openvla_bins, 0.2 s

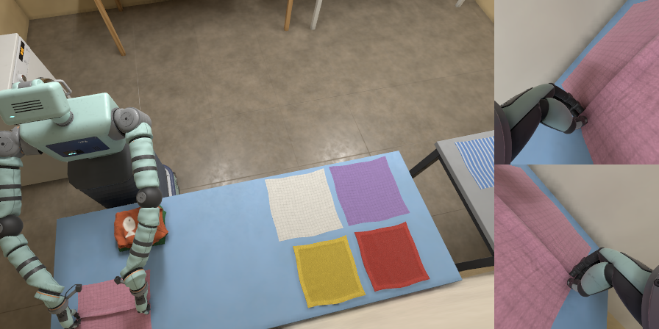R -675 616 1183, 0 43 90, 22 88 -42, 0, tips 13 36 102, 17 48 104, 3 49 104. L -411 568 1207, -1 43 90, -21 -88 42, 5, tips 13 -32 103, 17 -48 104, 4 -49 104. Base. Camera 2147, 0 -43 -90

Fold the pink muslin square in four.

128 128 128 128 128 128 0 129 135 124 127 123 126 128 125 127 128 128 128 128 128 128 0 129 116 123 127 136 125 128 132 126 128 128 128
